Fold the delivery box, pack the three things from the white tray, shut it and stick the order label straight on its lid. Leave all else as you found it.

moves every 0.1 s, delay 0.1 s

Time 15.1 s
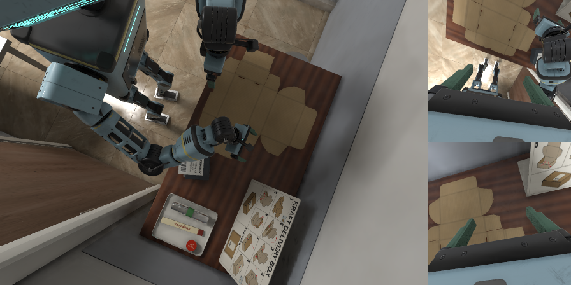C584 R539734267555580477461500408110e441719255 L503666324499600500473500404110e498641396

hold
hold
hold
hold
hold
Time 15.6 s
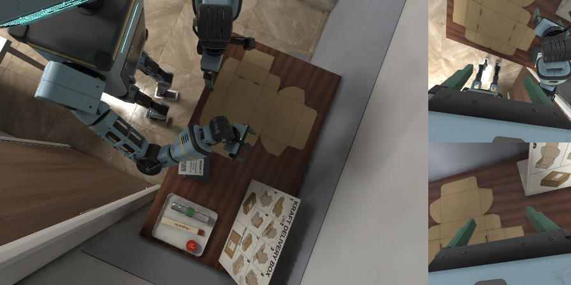C584 R537734268555580477461500408110e440719255 L501666325500600500473499404110e497641397

hold
hold
hold
hold
L499500499499500501500
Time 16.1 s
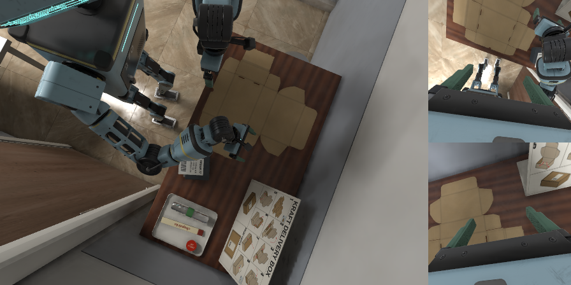C584 R537733268556580477461500408110e440719255 L500666325500600500473499404110e497641397

L497501496497499502500
L496503493496498504500
L494504490494498506500
L492505488492498508500
L490505486491497510500e505509504
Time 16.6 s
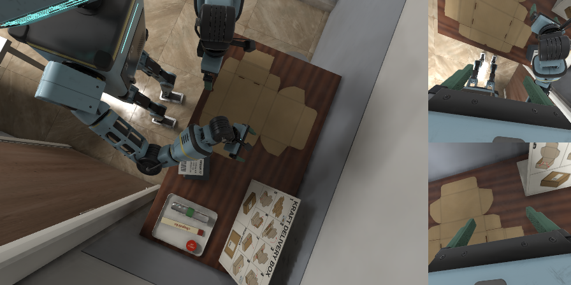C584 R537733268556580477461500408110e440719255 L498667322493599492476490403110e499644397

L488503484489495513500e506510504
L486501481488494515500e506512505
L485499480487493517500e507516504
L484496478486492519500e507518505
L485493478486491522500e507519506
